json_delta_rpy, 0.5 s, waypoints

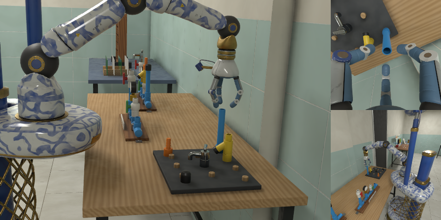R 579 283 954, 0 1 -100, 53 85 0, 47, tips 0 -31 147, 27 16 146, -28 16 147. Base. Camera 788 -1055 1259, -29 93 -25, 95 30 3

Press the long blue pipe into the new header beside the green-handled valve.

{"arm": {"position": {"x": -0.7, "y": 1.7, "z": -27.1}, "rotation": {"roll": 0.2, "pitch": 0.4, "yaw": 0.0}, "grip": 0.16, "thumb": {"thumb_x": 0.0, "thumb_y": 14.2, "thumb_z": 0.0}, "index": {"index_x": -10.6, "index_y": -6.5, "index_z": 0.3}, "middle": {"middle_x": 10.0, "middle_y": -6.0, "middle_z": 0.0}}, "base": {"forward": 0.1, "left": 0.0, "turn_left": 0.0}}
